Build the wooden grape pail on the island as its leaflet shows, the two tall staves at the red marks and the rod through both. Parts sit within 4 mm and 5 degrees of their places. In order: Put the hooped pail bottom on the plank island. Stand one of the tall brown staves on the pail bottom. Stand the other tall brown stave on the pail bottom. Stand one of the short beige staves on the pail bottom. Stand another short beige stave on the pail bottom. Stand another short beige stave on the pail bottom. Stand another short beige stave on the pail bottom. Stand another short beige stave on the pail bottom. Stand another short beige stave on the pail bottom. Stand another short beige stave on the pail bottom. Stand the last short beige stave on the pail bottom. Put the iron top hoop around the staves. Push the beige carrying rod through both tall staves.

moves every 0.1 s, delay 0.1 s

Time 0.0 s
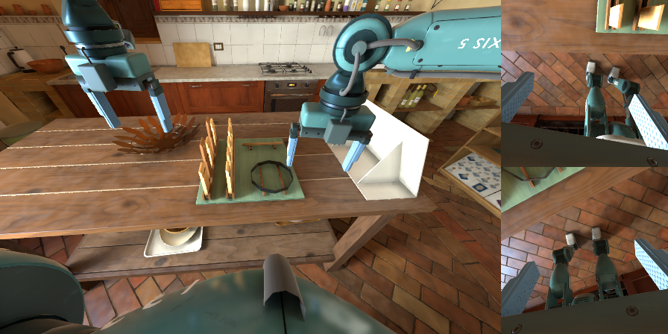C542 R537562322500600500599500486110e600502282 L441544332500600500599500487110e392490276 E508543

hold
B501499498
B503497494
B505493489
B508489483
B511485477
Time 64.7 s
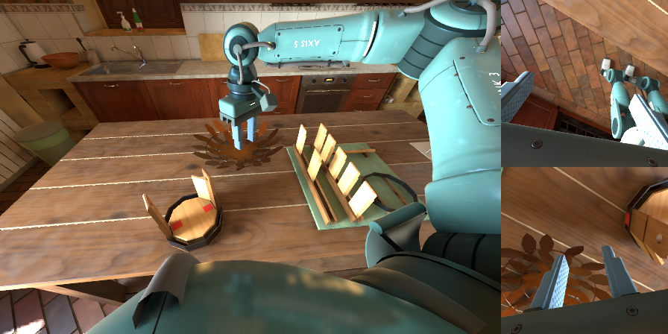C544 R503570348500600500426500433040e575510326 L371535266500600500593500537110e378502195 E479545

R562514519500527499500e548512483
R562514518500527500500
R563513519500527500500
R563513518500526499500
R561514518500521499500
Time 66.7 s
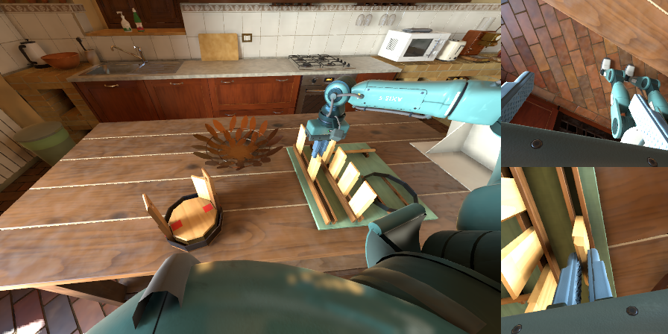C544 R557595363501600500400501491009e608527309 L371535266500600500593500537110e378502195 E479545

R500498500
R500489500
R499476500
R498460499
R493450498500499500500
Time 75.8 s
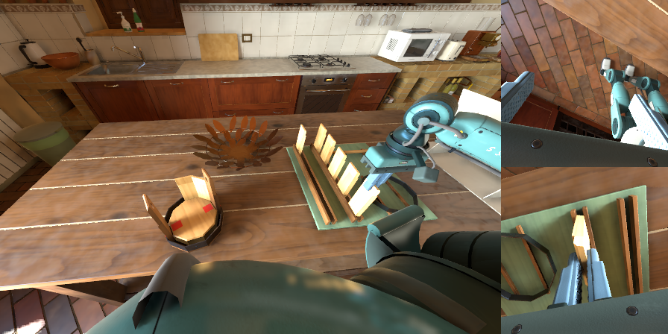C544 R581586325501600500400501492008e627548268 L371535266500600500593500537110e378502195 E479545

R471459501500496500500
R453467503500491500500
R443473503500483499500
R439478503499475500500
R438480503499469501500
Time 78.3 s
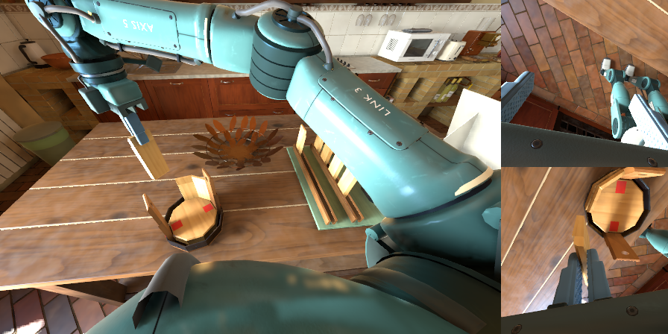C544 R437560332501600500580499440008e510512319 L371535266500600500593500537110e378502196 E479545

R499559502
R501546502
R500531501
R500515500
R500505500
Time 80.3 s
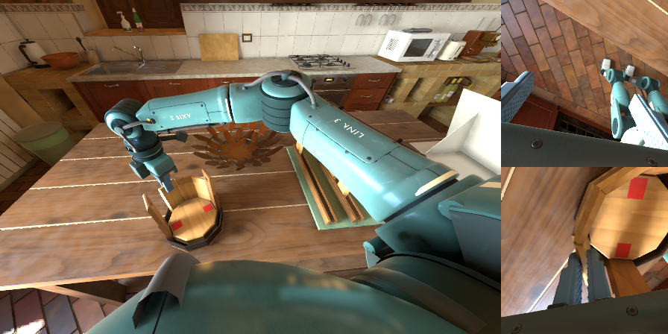C544 R440596328500600500580500440008e515531326 L371535266500600500593500537110e378502195 E479545

R500501499
hold
hold
R500500500500499500516
hold
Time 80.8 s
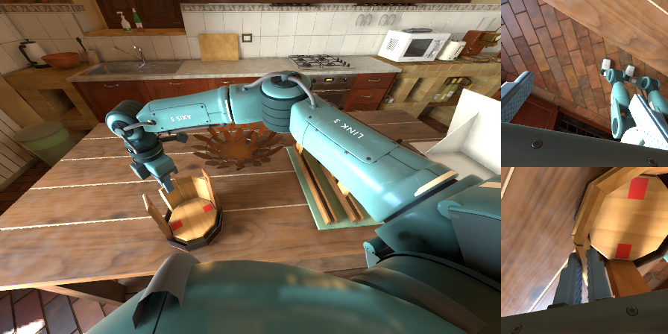C544 R440596328500600501581500441011e515531326 L371535266500600500593500537110e378502195 E479545

R500498500
R500496500500501500506
R500487500
R501476500
R503461500
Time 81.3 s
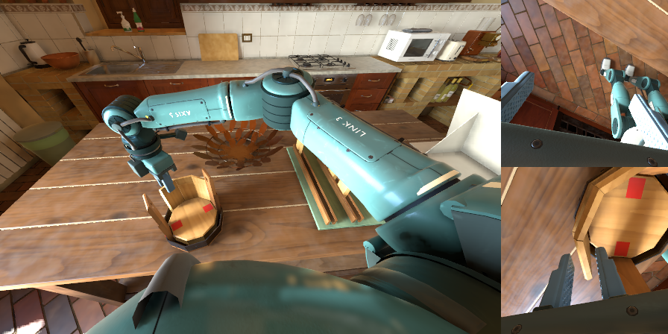C544 R441590328500600501580500440026e515528326 L371535266500600500593500537110e378502195 E479545

R508452501500499500514
R523456503
R540467505499497500500
R553481507499494500500
R561493508500492500500
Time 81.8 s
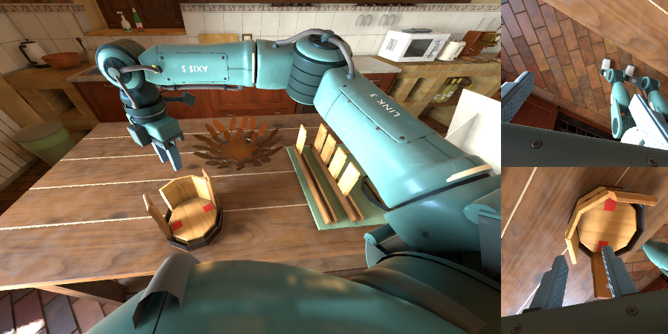C544 R453571330500600500582501443040e526519329 L371535266500600500593500537110e378502196 E479545

R564502508500490499500
R564506508500488499500
R564508508499488499500
R565508508499488500500
R565508508500488500500
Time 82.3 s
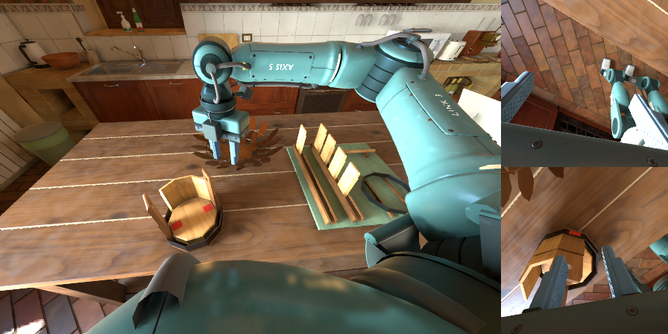C544 R491573335499600500593501463040e566522332 L371535266501600500593500537110e378502195 E479545

R564508507500488499500e560510483
R564508507500488499500e558509477
R564508508500488499500e557512472
R564508508499488499500e553515468
R564508508499488499500e550513463
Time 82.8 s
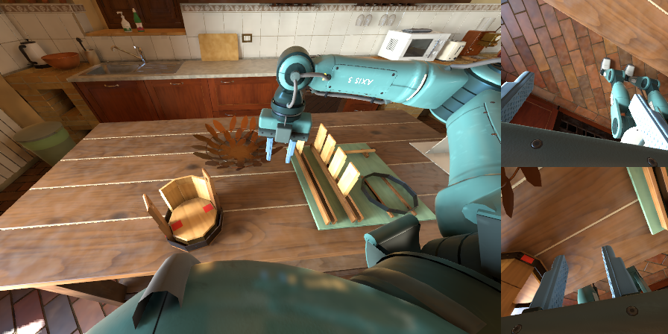C544 R525577339499600500599501484040e598528319 L371535266500600500593500537110e378502195 E479545

R564507508500488499500
R564506508500489499500
R563507508500489499500
R563507509500490500500
R562507508500493500500
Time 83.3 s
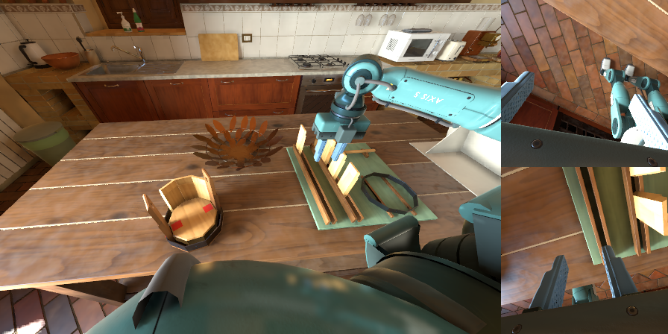C544 R556580342499600500600501504040e615534301 L371535266500600500593500537110e378502195 E479545

R557508507500496499500
R543508505500498499500
R528508504
R513505502
hold
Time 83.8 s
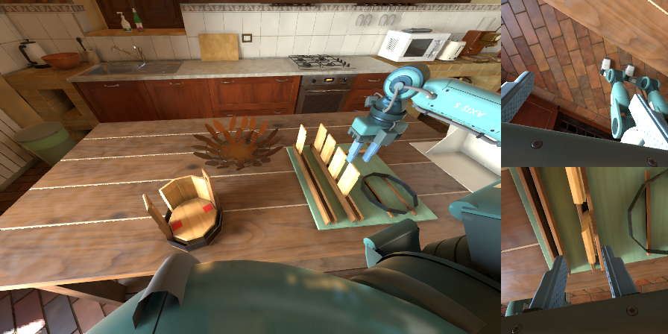C544 R580584345499600499600501509040e624538285 L371535266500600500593500537110e378502195 E479545

R500500500
hold
R500502500500500500492
R501511500500500499500
R502522499500501499488
R501526499
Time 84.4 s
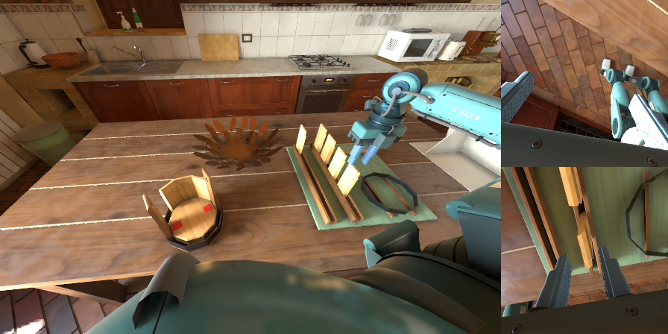C544 R581587345501600499600499509028e624538284 L371535266500600500593500537110e378502195 E479545

R501524500500500500474
R500514500
hold
hold
R500499500
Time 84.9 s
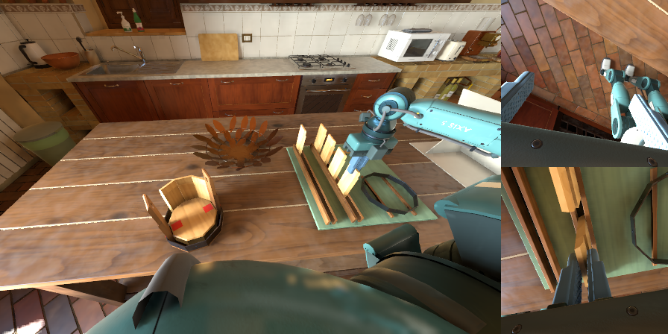C544 R581595345501600499600499509008e624539284 L371535266500600500593500537110e378502195 E479545

R500489500
R499477500
R495464500
R488457501
R472460502500504500500
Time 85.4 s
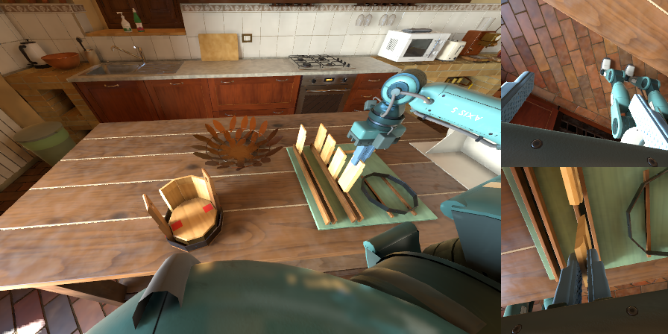C544 R578581345500600500600500509008e623538286 L371535266500600500593500537110e378502196 E479545

R455467502499510500500
R445474502499519499500e477486540
R443480502500527500500e474484540
R447483502500532500500e474484535
R450485502500534501500e472484532
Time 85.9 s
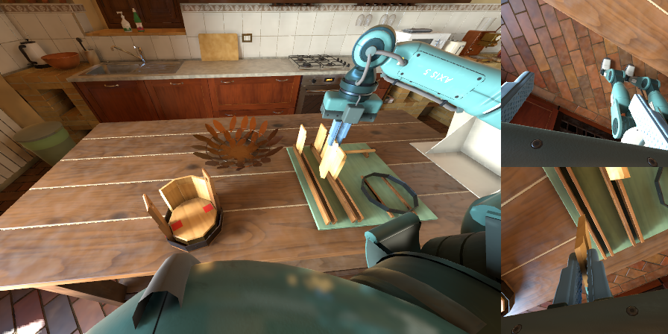C544 R551567346501600499595498470008e611531306 L371535266500600500593500537110e378502195 E479545

R451486502500535501500
R452486501500535501500
R452485500500535500500
R452485499500535500500
R452485497501535500500
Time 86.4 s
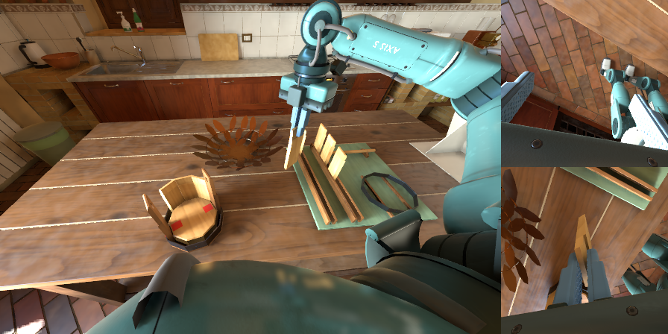C544 R525559347501600499558498418008e593522321 L371535266500600499593500537110e378502195 E479545

R452485496501535501500e462480516
R452485494501534501500e461478512
R453485492500534500500
R453485491500535500500
R454485490500535500500
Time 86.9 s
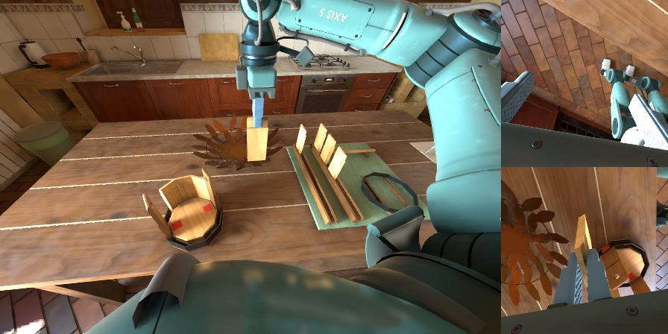C544 R499551343500600500496500400008e570511328 L371535266500600500593500537110e378502195 E479545

R454485488500535500500
R454485487500535500500
R454485485501534500500
R455485484501534500500
R456485482500535501500
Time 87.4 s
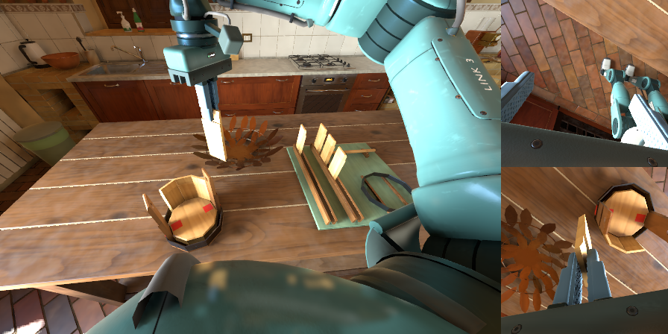C544 R474543336501600500437501423008e546502326 L371535266500600499593500537110e378502195 E479545

R456486481500535501500
R455488481500535500500e456484481
R454492481500534500500
R451500479500533500500
R450513478500531500500
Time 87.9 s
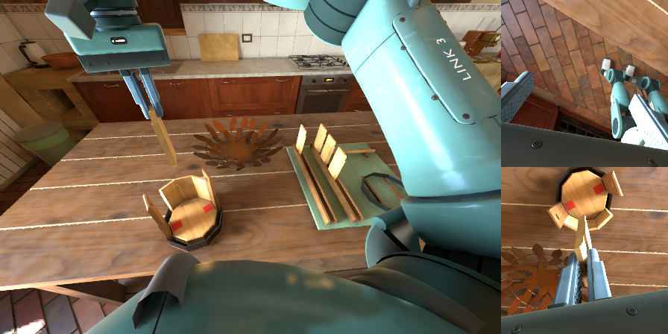C544 R451538326500600500404500471008e527496319 L371536266500600499593500537110e378502196 E479545

R456530481500523500500
R466546485500514500500
R478556491500507501500
R487561495
R495562498
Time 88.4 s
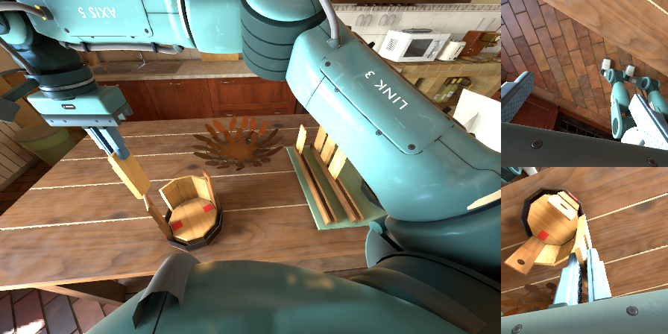C544 R432563318500600500400500502008e507507313 L371535266500600500593500537110e378502195 E479545

R499558499
R500545500
R500530500
R501515500
hold
